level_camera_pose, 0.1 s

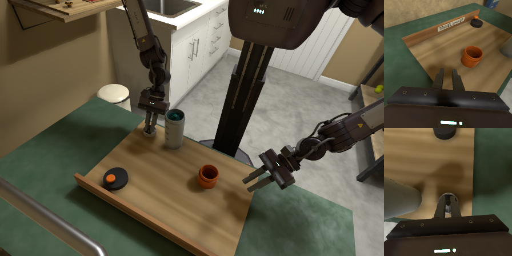R -107 606 593, -15 87 -47, -95 0 30, 12. L 238 561 337, -75 61 -26, -32 1 95, 20. Base. Camera 644, 7 70 71, 99 -10 0
R473652398485587453405500530012 L559640334425561474468501595020 B500500500

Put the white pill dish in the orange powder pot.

R473651398485587453405500530008
